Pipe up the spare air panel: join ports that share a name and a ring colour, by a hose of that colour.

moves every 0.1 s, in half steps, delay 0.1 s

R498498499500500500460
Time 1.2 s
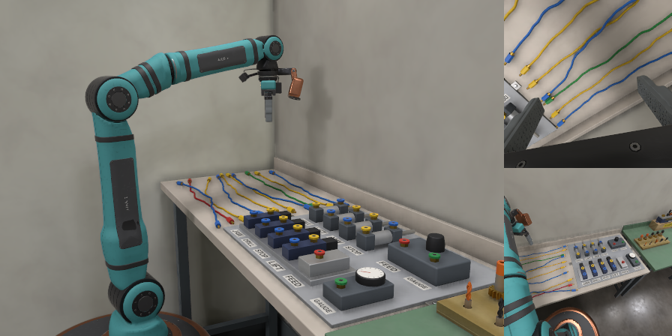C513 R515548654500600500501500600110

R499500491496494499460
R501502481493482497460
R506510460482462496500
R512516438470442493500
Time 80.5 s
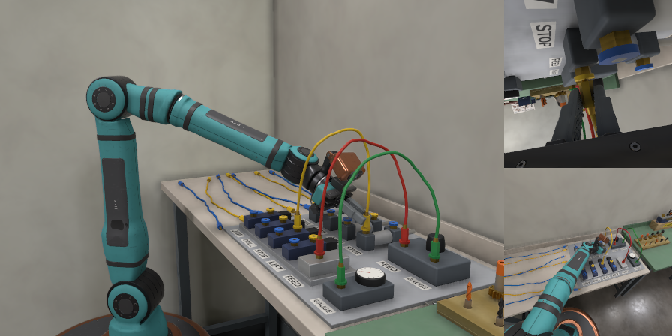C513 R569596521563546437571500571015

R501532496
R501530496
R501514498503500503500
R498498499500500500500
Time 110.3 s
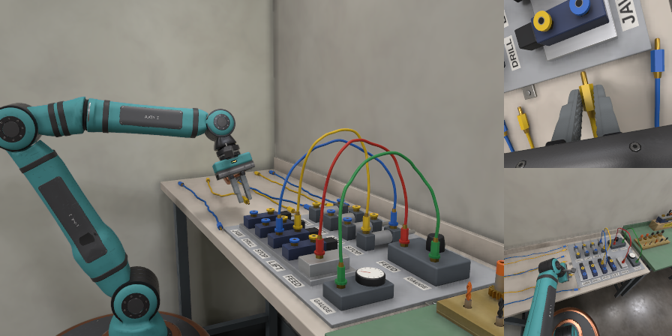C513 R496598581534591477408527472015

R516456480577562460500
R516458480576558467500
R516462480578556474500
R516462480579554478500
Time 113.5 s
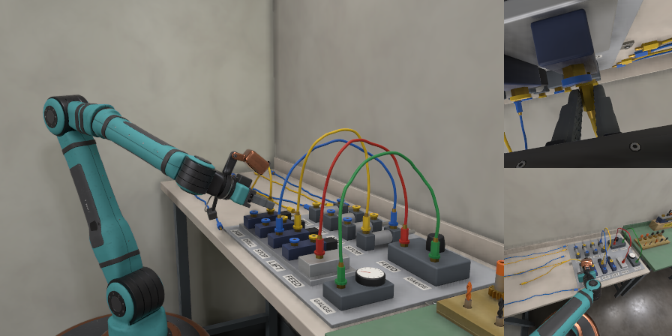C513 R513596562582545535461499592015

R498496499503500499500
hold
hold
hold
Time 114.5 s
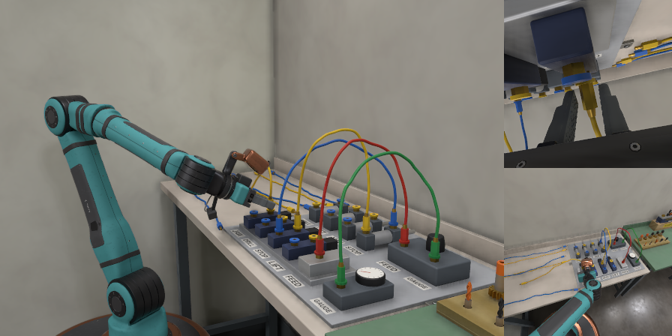C513 R513596562582545535462499592026

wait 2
R482490491
R461478483
R432464477499500502500
R408456472499500504500
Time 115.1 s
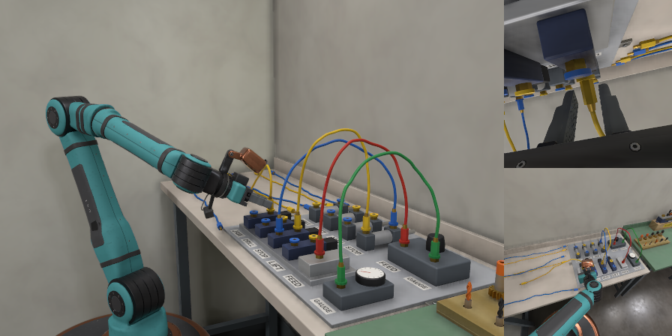C513 R510594561582545535461499592026

R388450473495500509500
R377446480493500514500
R383446510490504528500
R397448541487510542500
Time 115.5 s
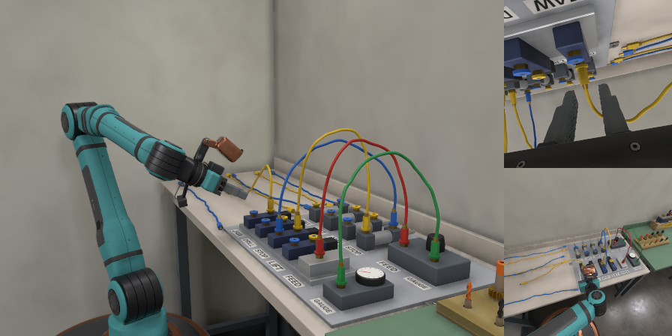C513 R492586557580550534462499592026

R420452560486514548500
R446462559487516542500
R468474552490516533500
R481480546492514527500
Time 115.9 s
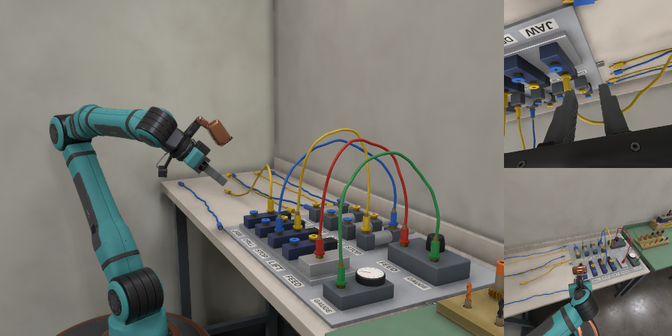C513 R480579566567570524469498595026

R484482543494512523500
R487484540494510521500
R489486541495510519500
R491488541497512518500
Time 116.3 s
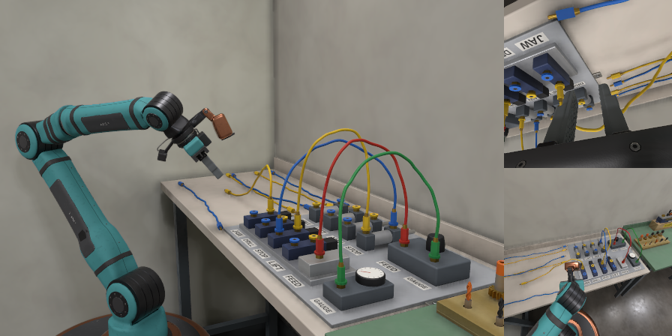C513 R477577574558580516476498597026

R491492546500514517500
R493494548503514516500
R494496551504514517500
R494496551504514517500
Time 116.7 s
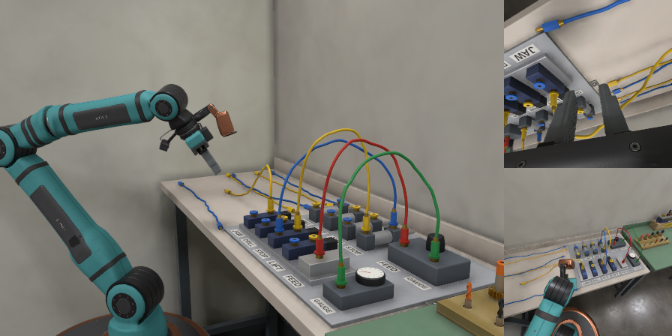C513 R476576581551585512484496599026

R495498554504514517500
R495500560507516515500
R496504567509520516500
R497506571512522515500
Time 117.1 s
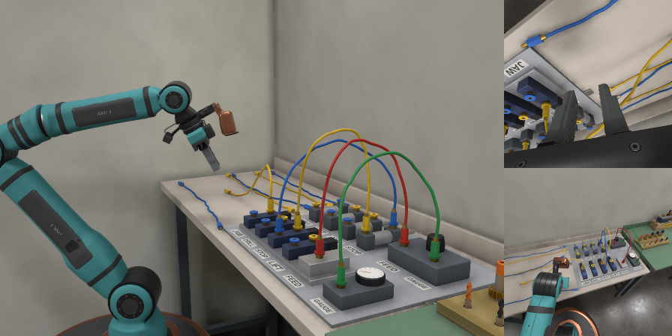C513 R475575590544589510493493599026

R499508572513522516500
R497508578515522518500
R496510584515526518500
R497510593514528520500
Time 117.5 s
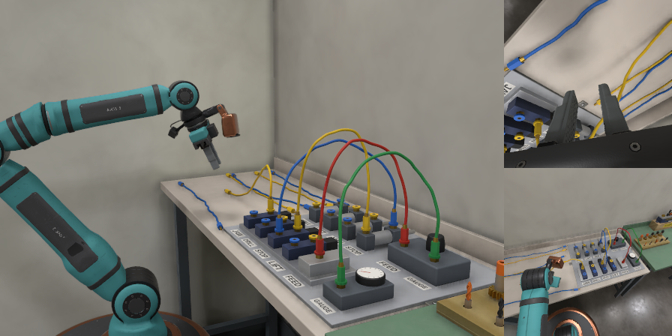C513 R474577602537592511507486599026

R497512599515532523500
R499516617516538527500
R500520632518546532524
R503528646518556539500
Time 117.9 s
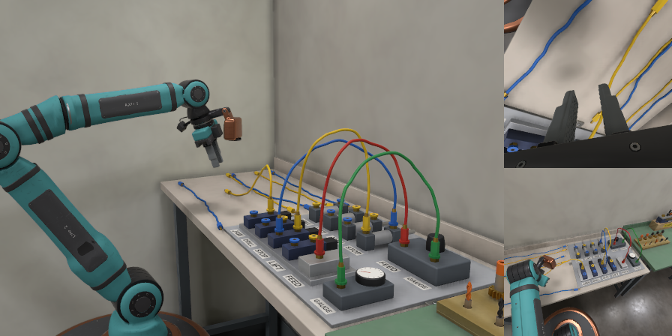C513 R474579619528595512528480594026

R509536655518564543500
R514544657516572549500
R519550654513574552500
R520554642510570548500
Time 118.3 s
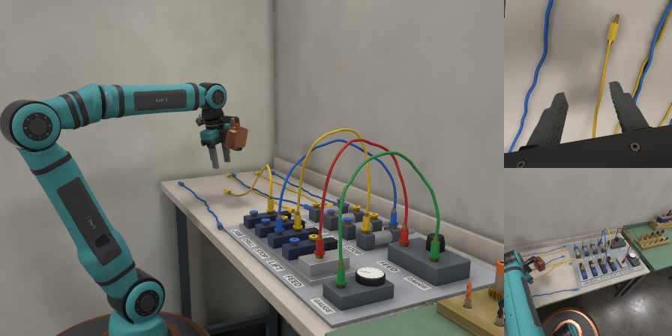C513 R475585643509599514563483576050

R517558621505562543500
R511560585503544531500
R505558551502526518500
R501542522
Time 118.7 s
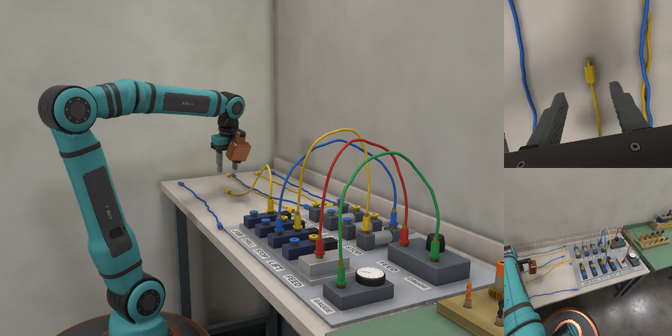C513 R478594662492598516586498551050

hold
hold
R498500499502500501500
hold
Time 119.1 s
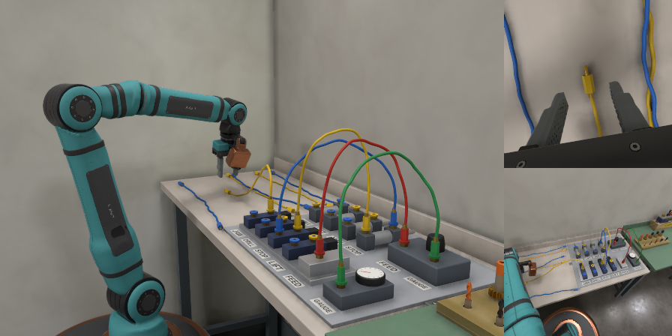C513 R478598663491598517588500548050

hold
hold
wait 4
R500508496507502505474
R501520492516504508500
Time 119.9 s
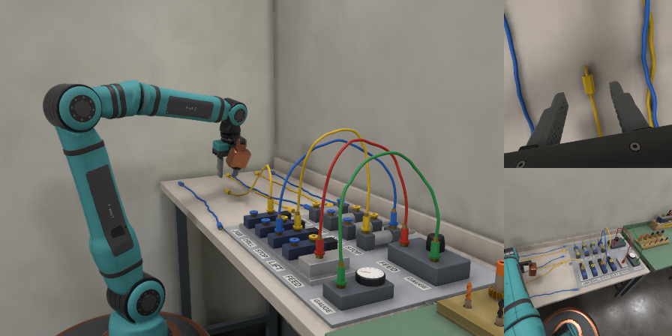C513 R478599663490598518588500548050

R502538488530506516500
R504550484540506519500
R502554490536506518500
R500550496527504514500
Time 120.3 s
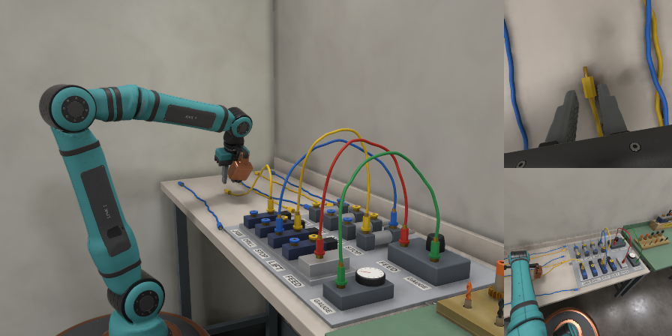C513 R479605662483592534589500546024

R496544505516504508500
R492536510
R492524510
R493512506502500501476
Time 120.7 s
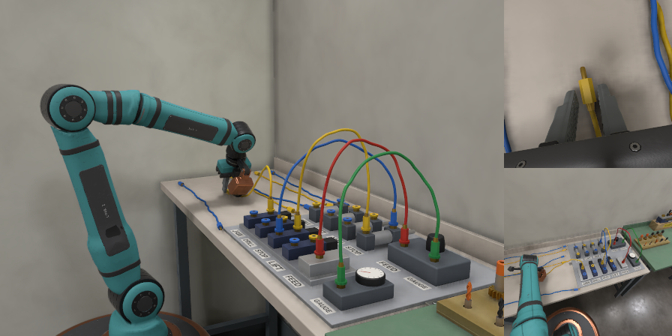C513 R478612662479588543590500544024

hold
R498500499
hold
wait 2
R501478498498500499500
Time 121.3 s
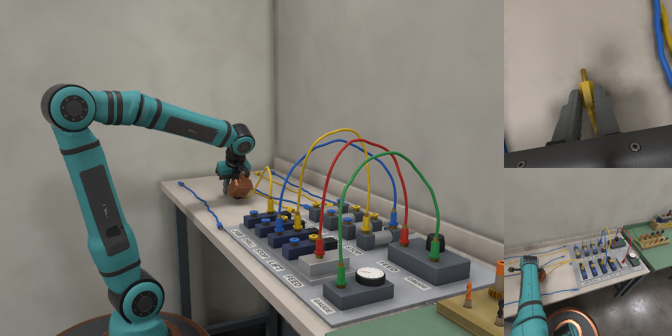C513 R478613663479587544590500544015

R504454495496500499500
R519426484489500496500
R540412466479502492500
R574422440466504489500
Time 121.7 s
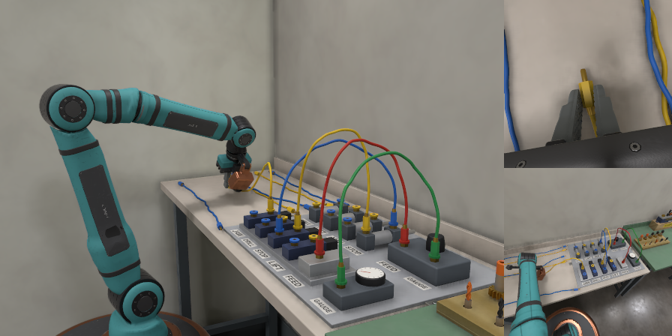C513 R480606661480589540590500544015

R598440419452506486500
R617456405442506483500
R623462399439506481500
R626464397437506479500
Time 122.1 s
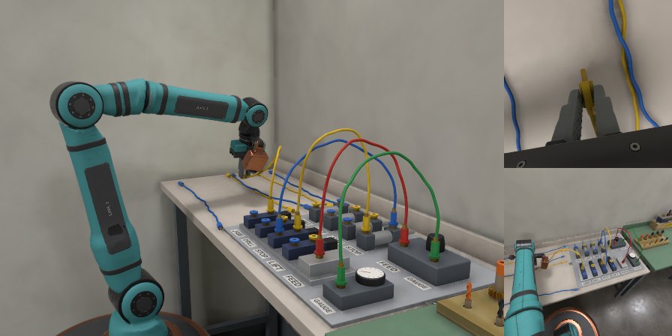C513 R496596649488598517591505541015

R626464396437508479500
R626464396438508477500
R626464396438508477500
R626464396439506475500
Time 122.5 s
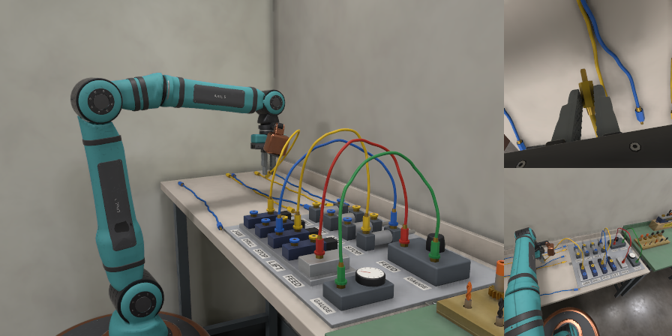C513 R516591632499599484593507535015

R628464396437506474500
R628464396437506474500
R626464397439506475500
R625466395440504473500
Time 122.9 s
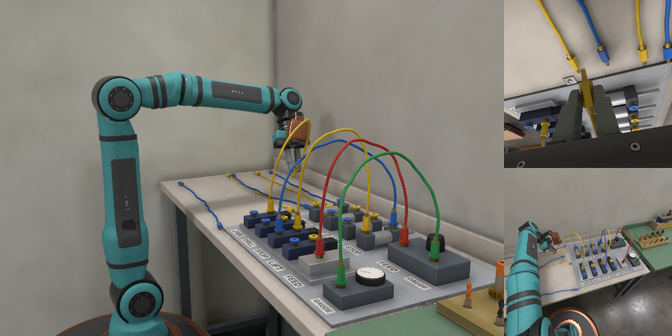C513 R537585616510587451596505529015

R620468395443504475500
R606476394451502477500
R588484396461502483500
R570494394472500490500
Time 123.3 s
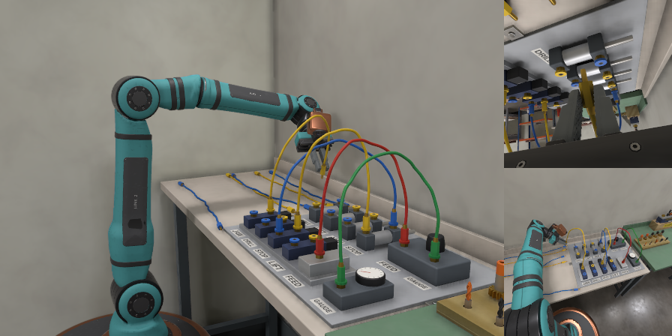C513 R556581599518567428597501526015

R556502391479500492500
R549508390485498494500
R546510389487498495500
R546510389488498498500
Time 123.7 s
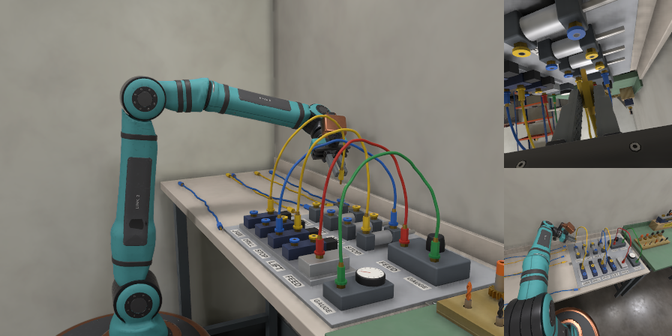C513 R566581582521558421597500525015

R544512388488500498500
R544512388488500498500
R543512390489500496500
R541514396491500497500
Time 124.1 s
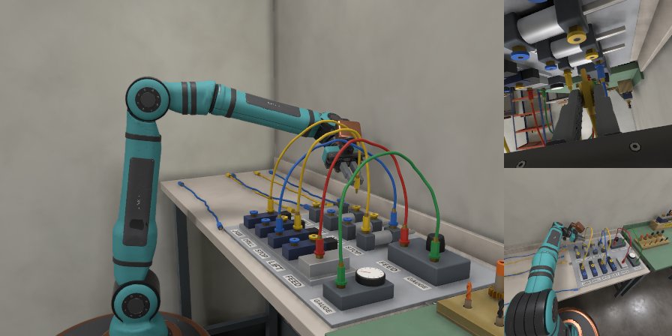C513 R573583564521552417597500525015

R537518405491498497500
R527526429
R516532457
R508526479
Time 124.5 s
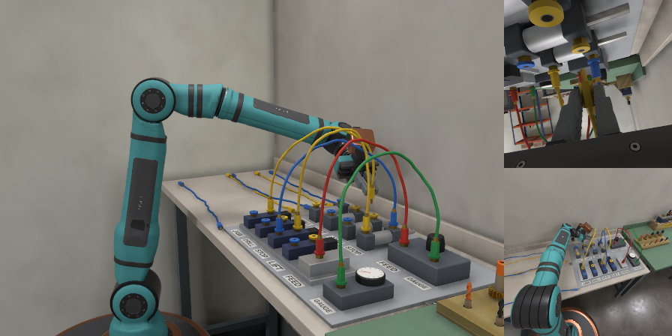C513 R579586549523548415597500526015

hold
hold
hold
hold
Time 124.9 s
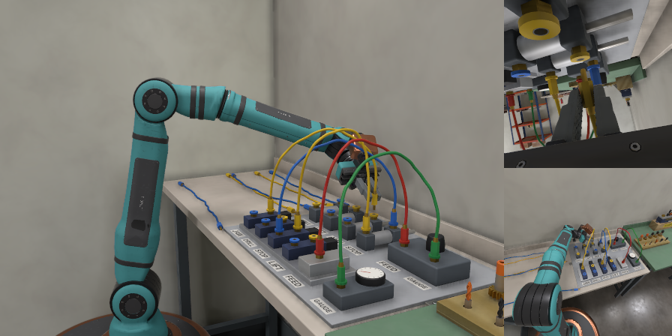C513 R580589548523548415597500526015

hold
hold
R497506501496500499500
R496512500
R497516501496500499500
